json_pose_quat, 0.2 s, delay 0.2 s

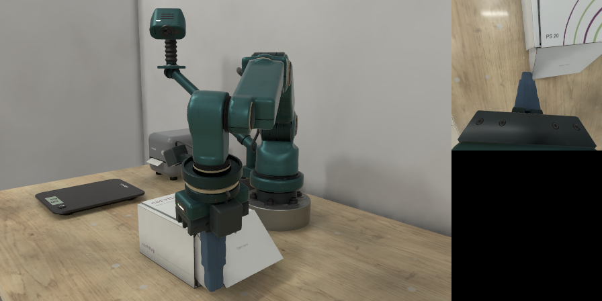R 305 166 44, -14 -16 -98, -98 15 12, 0. Camera 592 525 318, -64 -74 -21, -76 65 0
{"arm": {"position": [0.305, 0.166, 0.044], "rotation": [0.108, 0.652, -0.751, 0.015], "gripper": 0.000}}

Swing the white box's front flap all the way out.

{"arm": {"position": [0.298, 0.191, 0.071], "rotation": [0.109, 0.652, -0.749, 0.043]}}
